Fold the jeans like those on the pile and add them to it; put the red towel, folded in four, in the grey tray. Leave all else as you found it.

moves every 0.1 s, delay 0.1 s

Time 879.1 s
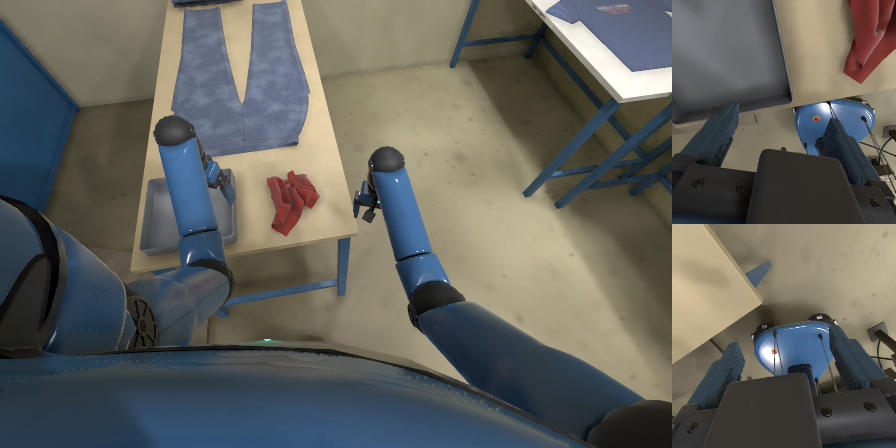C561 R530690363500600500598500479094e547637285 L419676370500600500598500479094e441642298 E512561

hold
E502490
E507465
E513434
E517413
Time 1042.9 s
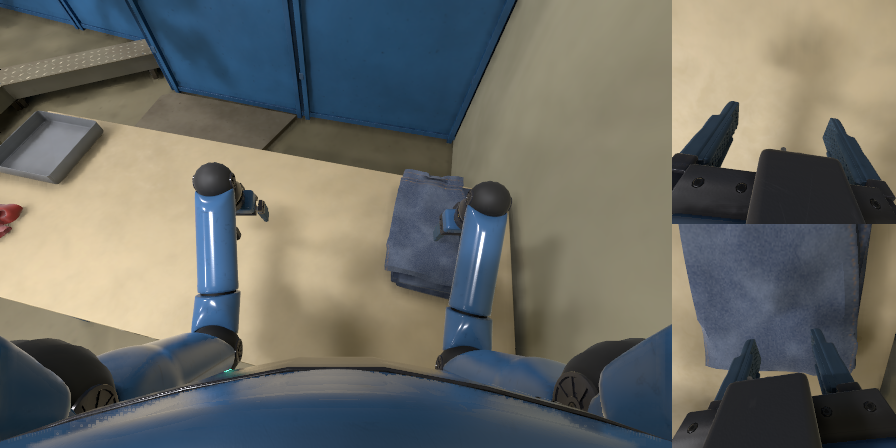C560 R576679349501598519600500497057e559650263 L442677360500597524600500500094e447648271 E500560

R502497516
R501499504501499500500
R500500500
hold
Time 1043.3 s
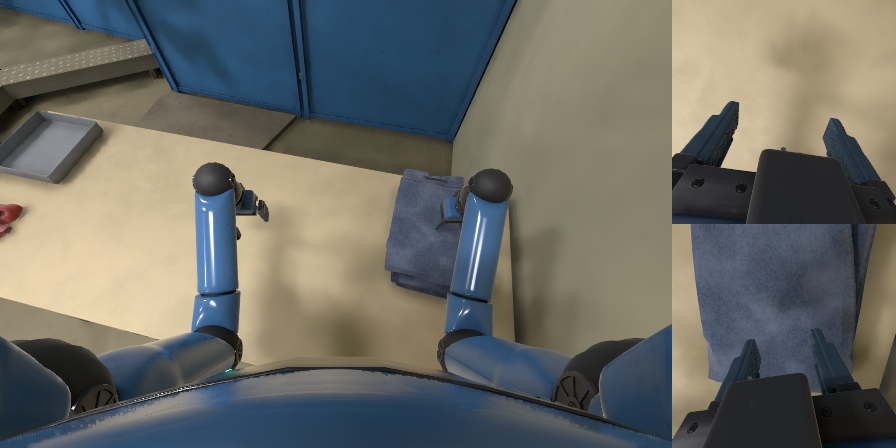C560 R577678355500598521600500500057e561648270 L442677361500597524600500500094e447648272 E500560

hold
B500503500
B499508499
B498513497
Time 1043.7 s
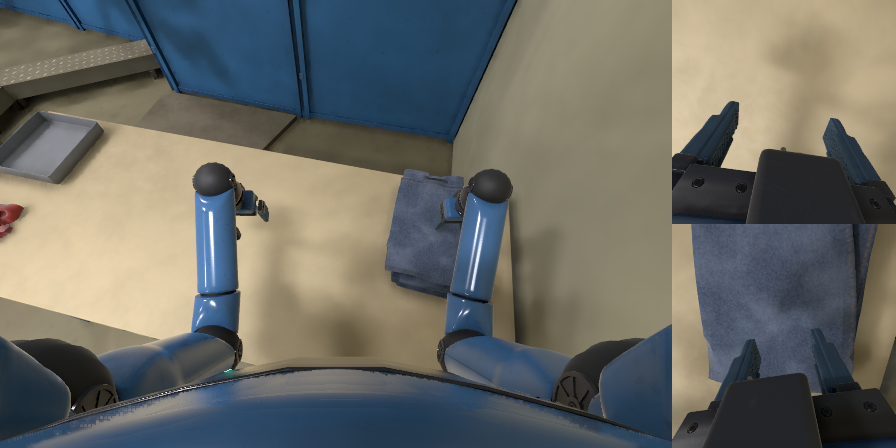C560 R577679355500598521600500500057e560648270 L442677360500597524600500500094e446648271 E500560

B498518497
B497524496
B496530495
B496534494
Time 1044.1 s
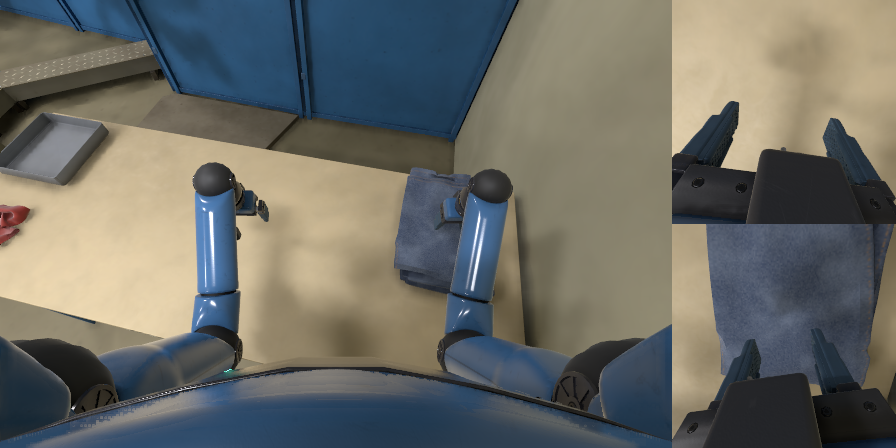C560 R577678355500598521600500500057e562648270 L442677360500597524600500500094e448648272 E500560

B496538494
B495542493
B494546492
B494549492
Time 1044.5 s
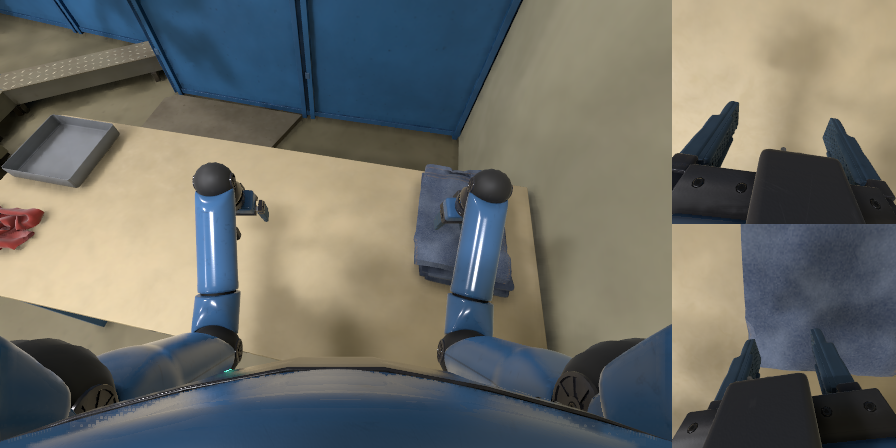C560 R577679355500598521600500500057e560648270 L442677360500597524600500500094e446648271 E500560

B494552492
B494555491
B493557490
B493558490
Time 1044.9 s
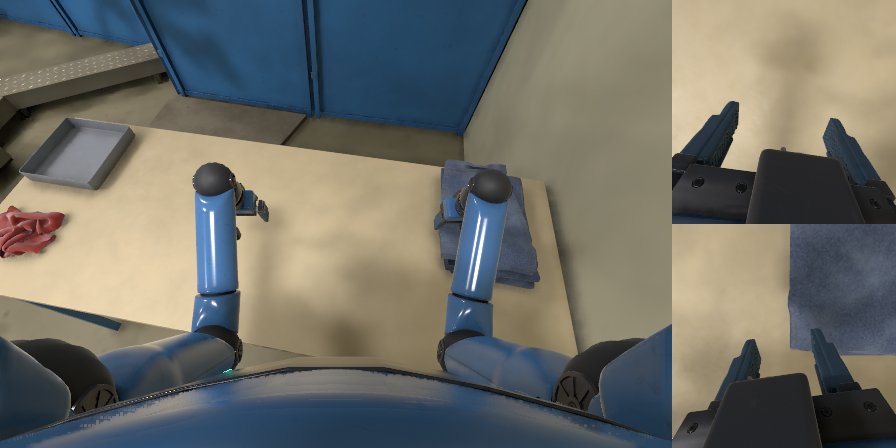C560 R577678355500598521600500500057e564648271 L442677361500597524600500500094e450648272 E500560

B493558491
B493559491
B493559490
B493559490
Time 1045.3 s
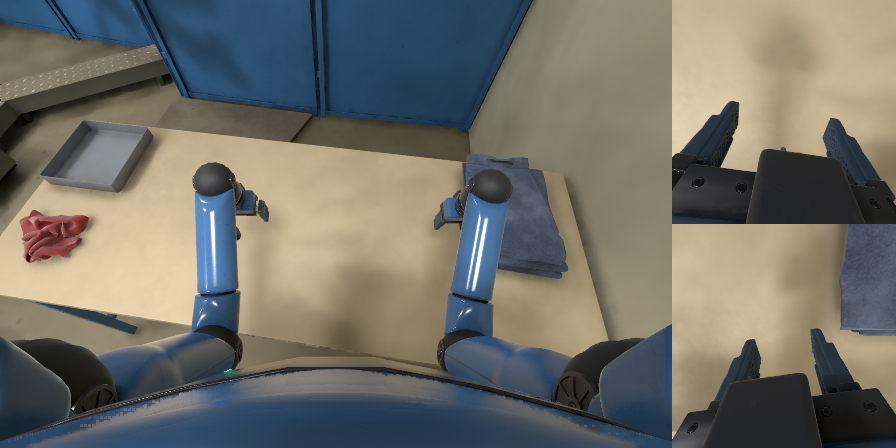C560 R577678355500598521600500500057e561648270 L442677361500597524600500500094e447648272 E500560

B493558490
B494556491
B494553491
B494551492
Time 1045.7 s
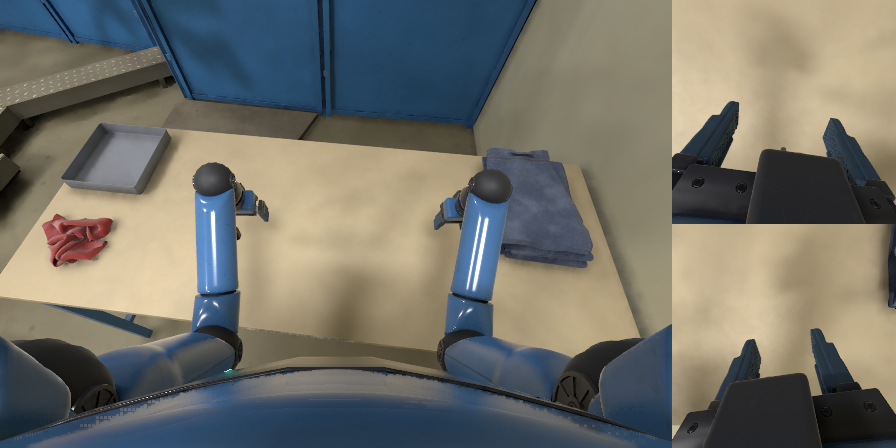C560 R578678355500598521600500500057e562648270 L442677361500597524600500500094e448648272 E500560

B494548492
B495545492
B495541493
B496536494
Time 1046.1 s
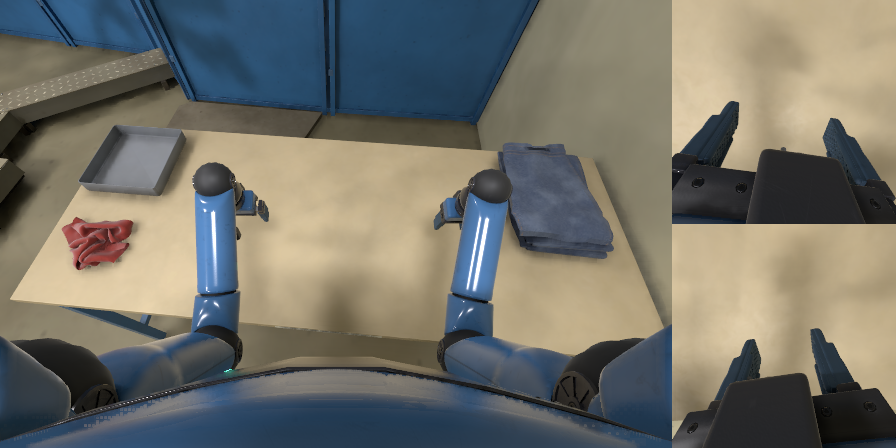C560 R578678355500598521600500500057e561648270 L442677361500597524600500500094e447648272 E500560

B496531495
B497527496
B497522496
B498516497
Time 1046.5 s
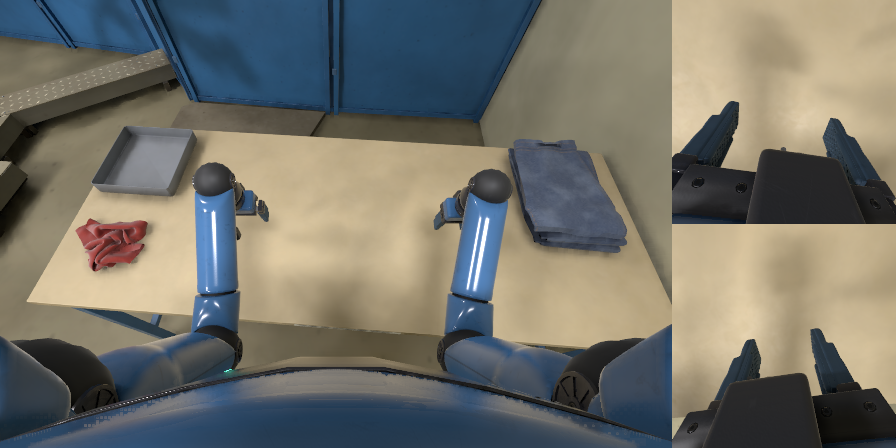C560 R578678355500598521600500500057e561648270 L442677361500597524600500500094e447648272 E500560

B498511498
B499506499
B500503500
B500505500
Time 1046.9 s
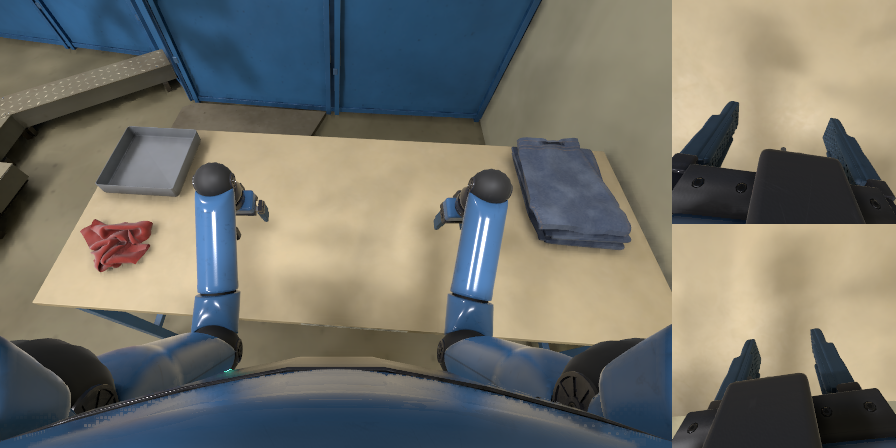C560 R578678356500598521600500500057e561648270 L442677361500597524600500500094e447648272 E500560

B500510499
B500516499
B500521499
B499526498
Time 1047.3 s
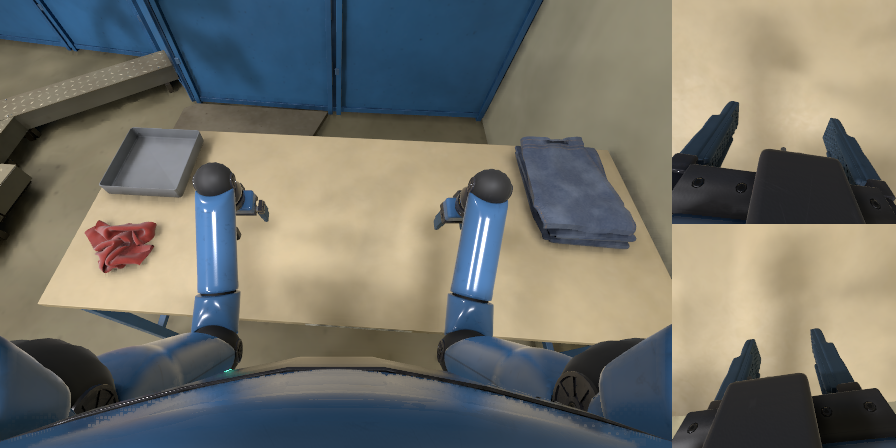C560 R577679355500598521600500500057e560648270 L442677360500597524600500500094e446648272 E500560

B499531498
B499535497
B500539497
B500543497
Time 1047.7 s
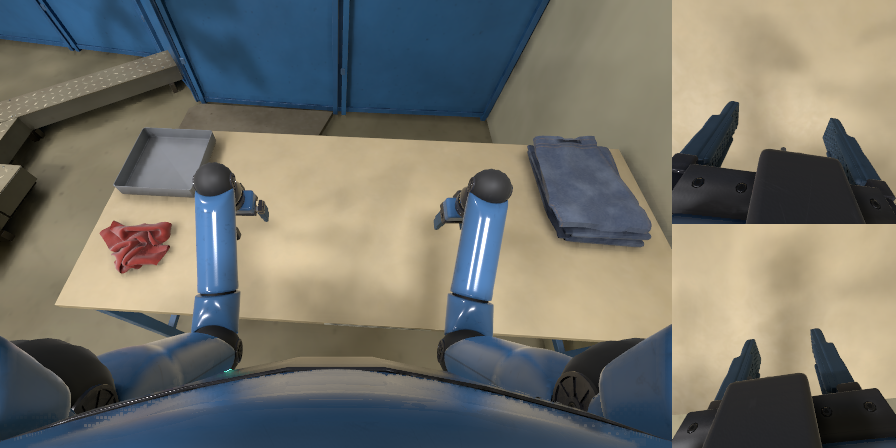C560 R577678355500598521600500500057e563648270 L442677361500597524600500500094e449648272 E500560

B499547497
B499551496
B499554496
B499557496
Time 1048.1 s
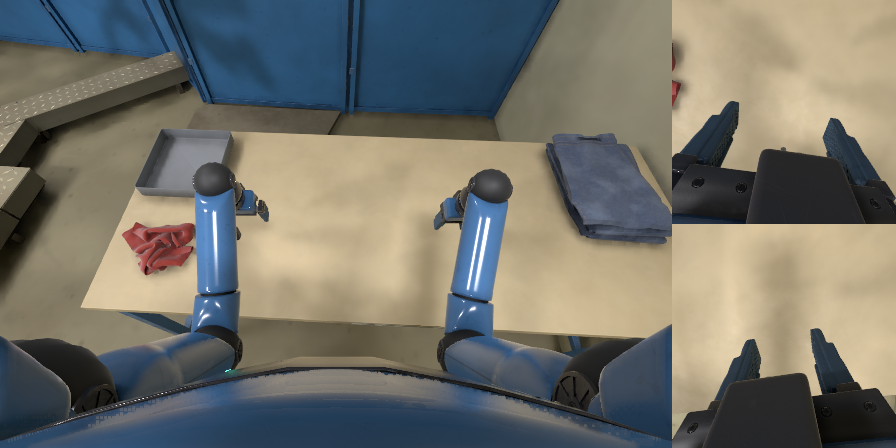C560 R577678355500598521600500500057e564648270 L442677360500597524600500500094e450648271 E500560

B499559496
B499560495
B499561495
B499563495
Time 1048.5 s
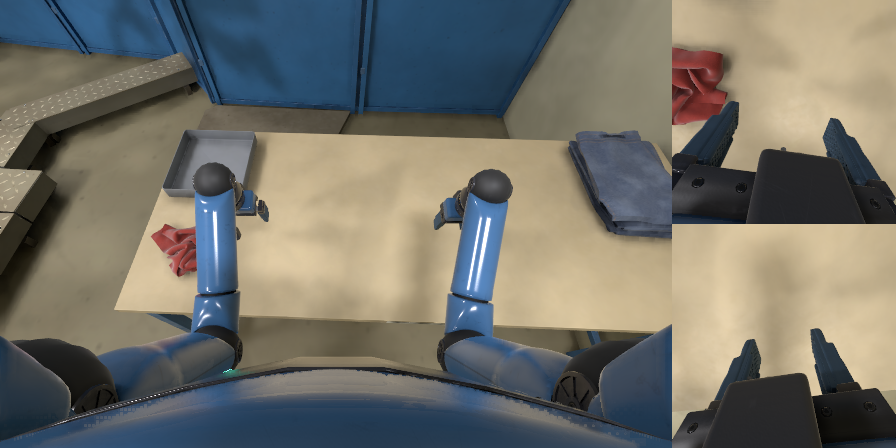C560 R577678355500598521600500500057e561648270 L442677360500597524600500500094e447648272 E500560

B499564495
B499564495
B499563496
B499562496
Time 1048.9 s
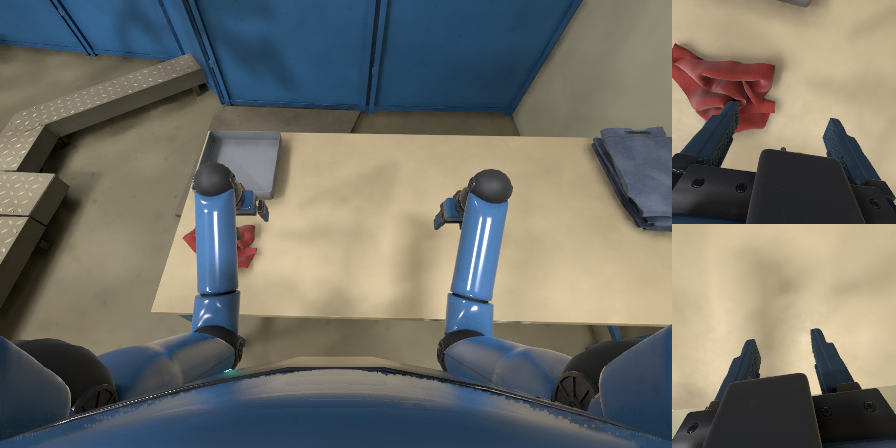C560 R578678355500598521600500500057e561648270 L442677361500597524600500500094e447648272 E500560

B499561495
B499560495
B499558496
B499555496
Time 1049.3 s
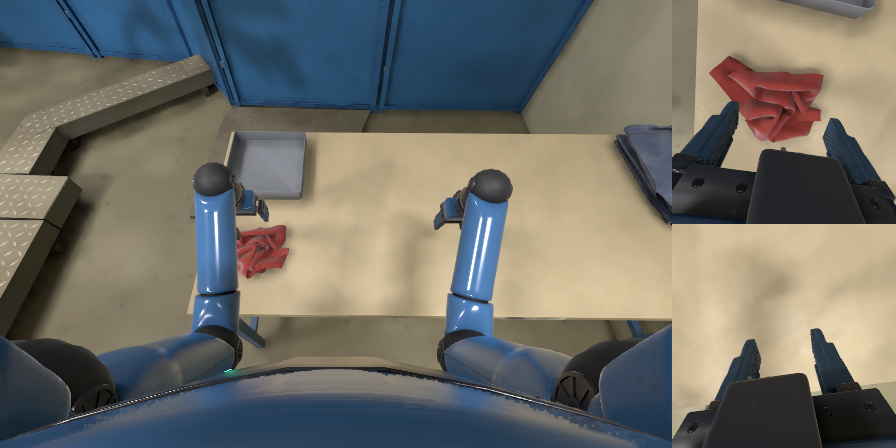C560 R577678355500598521600500500057e564648270 L442677360500597524600500500094e450648272 E500560

B499552496
B499549496
B500546497
B500542497
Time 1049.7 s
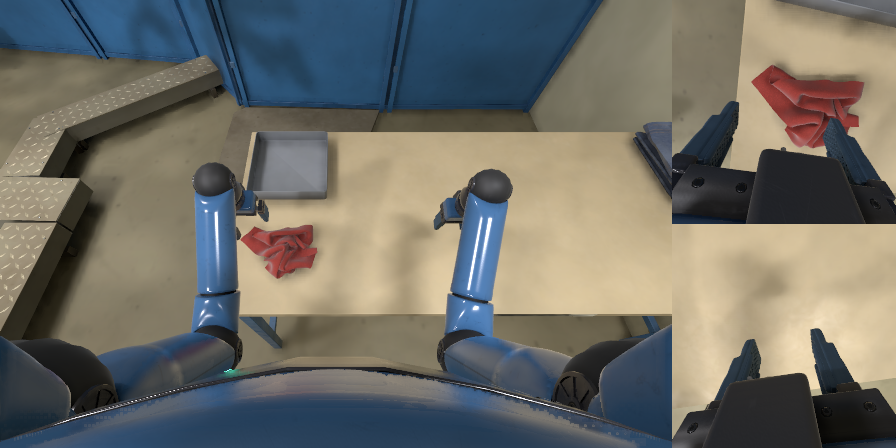C560 R577678355500598521600500500057e561648270 L442677361500597524600500500094e447648272 E500560

B499537497
B499533497
B500529498
B500524499
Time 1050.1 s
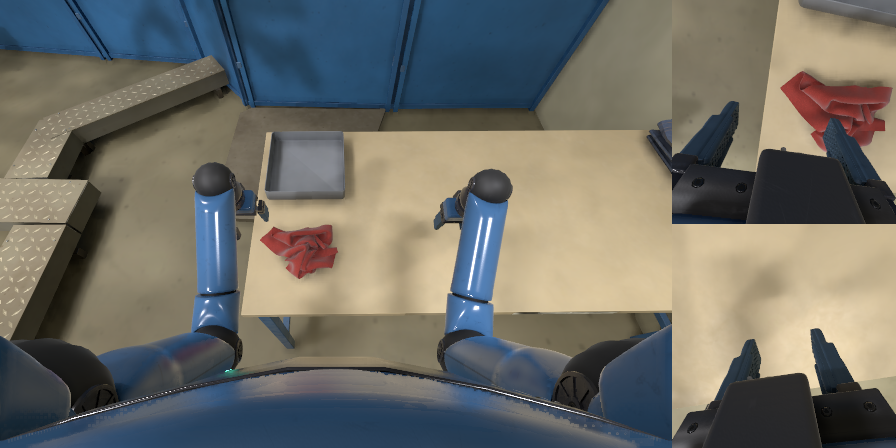C560 R578678355500598521600499500057e563648270 L442677361500597524600500500094e449648272 E500560

B499519499
B499514499
B500508499
B500503500
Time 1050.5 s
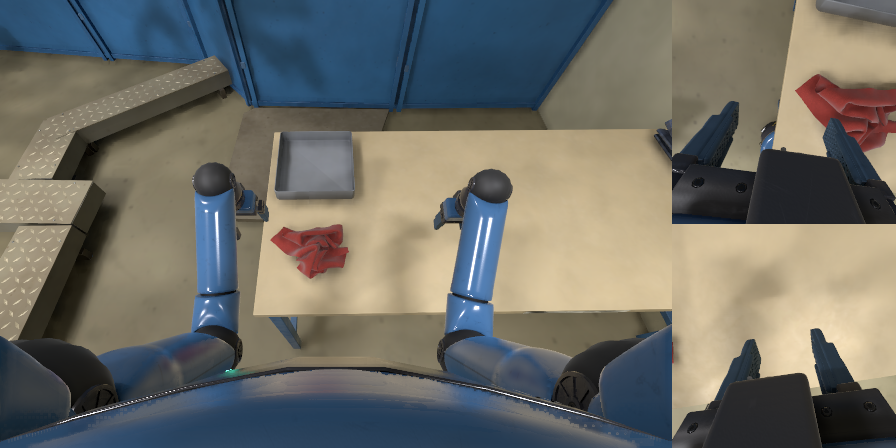C560 R578678355501598521600499500057e562648270 L443677361500597524600500500094e448648272 E500560

hold
hold
hold
hold
